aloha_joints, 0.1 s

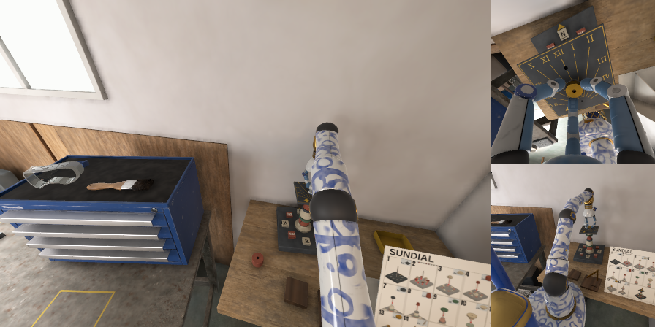R joints -14 49 -31 41 23 94 130, 652 22 286, 0 -1 -100, -72 -69 1, 30, tips 0 -23 146, 19 11 146, -21 12 146. Torso joints 574. Base. Camera 27 172 771, 82 19 -53, 23 -97 0
[-0.237, 0.859, -0.550, 0.713, 0.396, 1.640, 2.268, 0.21, 0.000, -0.023, 0.146, 0.019, 0.011, 0.146, -0.021, 0.012, 0.146, 0.574, 0.000, 0.000, 0.000]

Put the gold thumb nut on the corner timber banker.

[-0.251, 0.864, -0.591, 0.716, 0.426, 1.646, 2.544, 0.17, 0.000, -0.018, 0.146, 0.020, 0.011, 0.146, -0.018, 0.010, 0.146, 0.574, 0.000, 0.000, 0.000]
